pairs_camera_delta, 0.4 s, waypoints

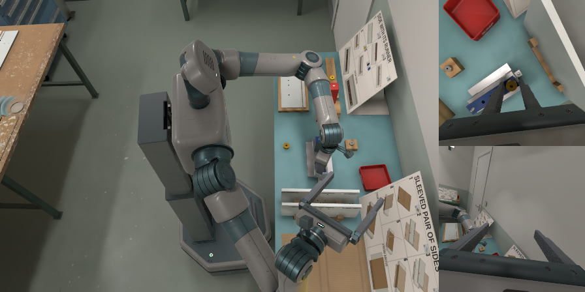R 351 115 918, 69 -60 40, 70 43 -56, 128. L 438 88 1498, 12 50 85, -50 78 -39, 41. Base. Camera 2300, -12 -51 -85

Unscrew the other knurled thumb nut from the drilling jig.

R: position x=+0 y=+0 z=+0 rotation rx=-0.1 ry=+0.0 rz=+0.0 | L: position x=+1 y=-1 z=+0 rotation rx=+7.2 ry=+29.9 rz=+50.3 | base forward=+0 left=+0 turn_left=+0.0
